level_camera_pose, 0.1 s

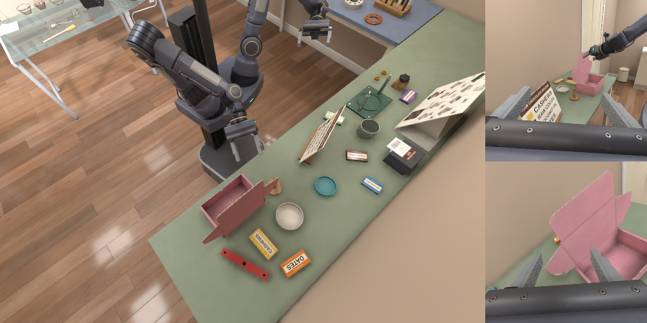R -16 718 404, 26 48 -84, -94 31 -11, 75. L 273 651 917, -24 8 -97, -96 14 25, 110. Base. Camera 1028, -5 88 47, 100 5 0
R496680351526548416406531489075 L568663479476508403404514525110 B500500500

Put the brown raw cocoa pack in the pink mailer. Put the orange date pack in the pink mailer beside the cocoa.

R496679351526548416406531489075 B518506505
